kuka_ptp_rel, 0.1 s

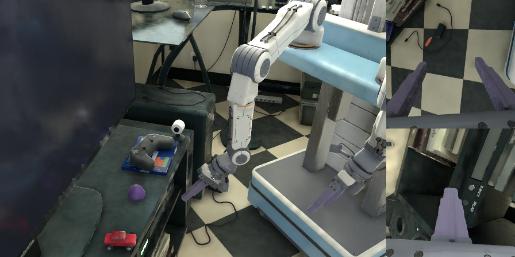R joints -20 98 87 41 -46 95, 738 -140 339, 61 -28 -74, 67 -31 68, 0. L joints 29 82 145 -27 -61 86, 489 189 463, 35 -26 -90, -93 -18 -30, 80. Torso joints 495. Camera 1195 638 1167, -44 -73 -52, -86 51 3

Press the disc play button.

R: PTP_REL {A1 0.19, A2 0.43, A3 -0.89, A4 1.06, A5 -0.14, A6 -0.65}
R: GRIP(0.3)
